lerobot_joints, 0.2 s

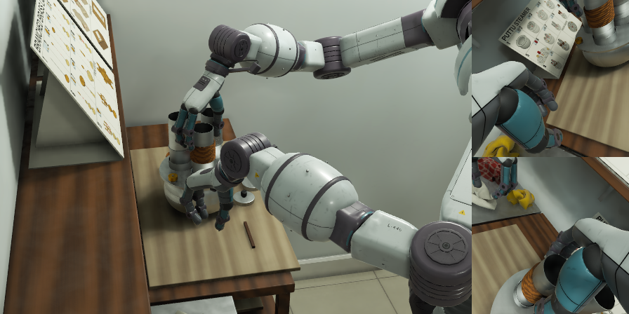R joints 68 27 -50 99 57 -77 6, 723 13 253, -1 1 -100, 66 75 0, 76, tips 21 10 153, 33 106 155, 9 106 154. L joints 54 63 -44 111 65 -61 11, 661 304 206, 0 0 -100, -87 49 0, 33, tips 22 -31 153, 34 -84 155, 9 -84 154. Torso joints 540. Base. Camera 452 1608 1174, 10 -85 -52, -99 -12 1
{"right_j1.pos": 67.5, "right_j2.pos": 27.0, "right_j3.pos": -49.6, "right_j4.pos": 99.1, "right_j5.pos": 56.6, "right_j6.pos": -76.9, "right_j7.pos": 5.6, "right_grip.pos": 64, "right_thumb_x.pos": 20.9, "right_thumb_y.pos": 9.6, "right_thumb_z.pos": 153.1, "right_index_x.pos": 33.3, "right_index_y.pos": 106.2, "right_index_z.pos": 154.8, "right_middle_x.pos": 9.1, "right_middle_y.pos": 106.1, "right_middle_z.pos": 154.5, "left_j1.pos": 53.8, "left_j2.pos": 62.7, "left_j3.pos": -44.0, "left_j4.pos": 111.0, "left_j5.pos": 64.5, "left_j6.pos": -60.6, "left_j7.pos": 10.5, "left_grip.pos": 27, "left_thumb_x.pos": 22.0, "left_thumb_y.pos": -31.1, "left_thumb_z.pos": 153.5, "left_index_x.pos": 33.7, "left_index_y.pos": -84.1, "left_index_z.pos": 154.5, "left_middle_x.pos": 9.1, "left_middle_y.pos": -84.3, "left_middle_z.pos": 154.4, "t1.pos": 539.8, "forward.pos": 0.0, "left.pos": 0.0, "turn_left.pos": 0.0}

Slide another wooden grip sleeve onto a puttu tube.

{"right_j1.pos": 70.4, "right_j2.pos": 27.6, "right_j3.pos": -47.8, "right_j4.pos": 98.6, "right_j5.pos": 59.7, "right_j6.pos": -79.6, "right_j7.pos": 4.6, "right_grip.pos": 64, "right_thumb_x.pos": 21.0, "right_thumb_y.pos": 10.1, "right_thumb_z.pos": 153.1, "right_index_x.pos": 33.3, "right_index_y.pos": 106.1, "right_index_z.pos": 154.8, "right_middle_x.pos": 9.0, "right_middle_y.pos": 106.8, "right_middle_z.pos": 154.5, "left_j1.pos": 53.8, "left_j2.pos": 62.7, "left_j3.pos": -44.0, "left_j4.pos": 111.0, "left_j5.pos": 64.5, "left_j6.pos": -60.6, "left_j7.pos": 10.5, "left_grip.pos": 27, "left_thumb_x.pos": 21.8, "left_thumb_y.pos": -31.2, "left_thumb_z.pos": 153.5, "left_index_x.pos": 34.2, "left_index_y.pos": -84.6, "left_index_z.pos": 154.7, "left_middle_x.pos": 9.3, "left_middle_y.pos": -84.2, "left_middle_z.pos": 154.8, "t1.pos": 539.9, "forward.pos": -0.1, "left.pos": 0.1, "turn_left.pos": 0.0}
